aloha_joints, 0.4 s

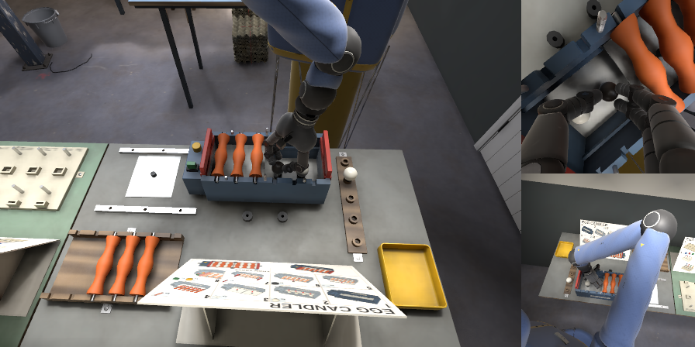R joints 117 3 -126 126 -63 5 -41, 541 -7 905, 9 -24 -97, -41 -89 18, 20, tips 0 -21 175, 15 21 178, -15 21 178. Torso joints 692. Base. Camera 1013 112 1570, -52 -20 -83, -34 94 -2
[2.045, 0.053, -2.192, 2.202, -1.094, 0.094, -0.722, 0.13, 0.000, -0.021, 0.175, 0.015, 0.021, 0.178, -0.015, 0.021, 0.178, 0.692, 0.000, 0.000, 0.000]

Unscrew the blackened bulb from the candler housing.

[1.998, 0.220, -2.148, 2.239, -1.048, 0.033, -0.012, 0.15, 0.000, -0.022, 0.176, 0.015, 0.022, 0.178, -0.015, 0.022, 0.178, 0.692, 0.000, 0.000, 0.001]
